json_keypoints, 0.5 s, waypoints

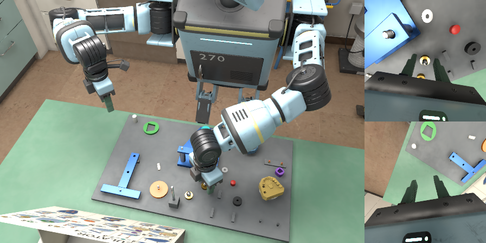R 412 -343 1084, 0 0 -100, 71 70 0, 43. L 549 8 927, 0 1 -100, 71 70 0, 43. Base. Camera 1042 96 1843, -61 -18 -77, -23 97 -5
{"right": {"points": [411.1, -342.8, 1203.9, 389.3, -364.5, 1083.8, 433.8, -320.6, 1084.0]}, "left": {"points": [549.5, 7.8, 1046.6, 571.9, 30.6, 926.7, 526.7, -13.7, 926.5]}, "base": [0.0, 0.0, 0.000]}

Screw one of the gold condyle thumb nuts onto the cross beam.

{"right": {"points": [410.9, -342.9, 1203.9, 389.1, -364.5, 1083.8, 433.6, -320.7, 1084.1]}, "left": {"points": [549.4, 7.7, 1045.5, 557.5, 16.6, 925.5, 541.0, 0.2, 925.4]}}
